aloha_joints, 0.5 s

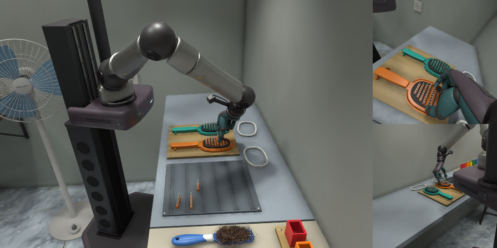R joints 34 62 47 93 -17 61 -87, 446 53 51, -24 -19 -95, -28 95 -12, 34, tips 15 13 124, 15 80 125, 6 43 72, -10 40 64, -21 39 57. Torso joints 687. Base. Camera 604 -876 647, -26 83 -49, 96 27 -6
[0.586, 1.089, 0.819, 1.617, -0.293, 1.065, -1.518, 0.35, 0.015, 0.013, 0.124, 0.015, 0.080, 0.125, 0.006, 0.043, 0.072, -0.010, 0.040, 0.064, -0.021, 0.039, 0.057, 0.687, 0.000, 0.000, 0.000]

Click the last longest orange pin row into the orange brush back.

[0.659, 1.087, 0.862, 1.690, -0.305, 0.968, -1.606, 0.32, 0.015, 0.014, 0.124, 0.015, 0.078, 0.125, 0.006, 0.043, 0.072, -0.010, 0.040, 0.065, -0.021, 0.039, 0.057, 0.687, 0.000, 0.000, 0.000]
